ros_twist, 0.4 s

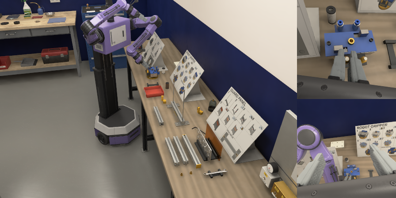R 389 48 560, 47 67 -57, 82 -57 0, 94. L 367 105 101, 56 40 -73, 58 -82 0, 12. Base. Camera 1741 -1558 1138, -53 65 -54, 78 63 -2

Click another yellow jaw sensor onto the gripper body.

right_twist: {linear: {x: 0.000, y: 0.000, z: 0.000}, angular: {x: 0.00, y: 0.00, z: 0.00}}
right_gripper: {position: 0.094}
left_twist: {linear: {x: 0.000, y: -0.001, z: -0.006}, angular: {x: 0.00, y: 0.00, z: 0.00}}
left_gripper: {position: 0.000}
cmd_vel: {linear: {x: 0.000, y: 0.000}, angular: {z: 0.000}}
